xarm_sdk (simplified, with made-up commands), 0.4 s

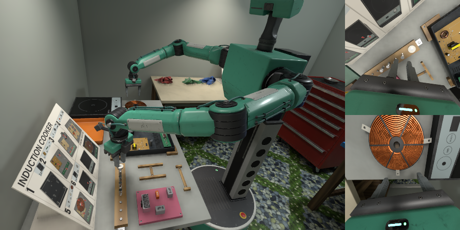R 636 -516 69, 0 0 -100, 99 17 0, 80. L 735 201 95, 0 0 -100, -71 -71 0, 24. Base. Camera 724 764 661, -27 -82 -50, -96 25 12
right.set_servo_cartesian([636.1, -516.4, 69.1, 179.9, -0.1, 99.7])
right.set_gripper_position(622)
left.set_servo_cartesian([734.9, 200.7, 95.3, -179.9, 0.2, -44.9])
left.set_gripper_position(184)
base.move(0.0, 0.0, 0.0)

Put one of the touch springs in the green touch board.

right.set_servo_cartesian([635.9, -517.0, 68.4, 179.9, 0.0, 99.6])
left.set_servo_cartesian([735.1, 200.8, 59.8, -179.9, 0.2, -44.9])
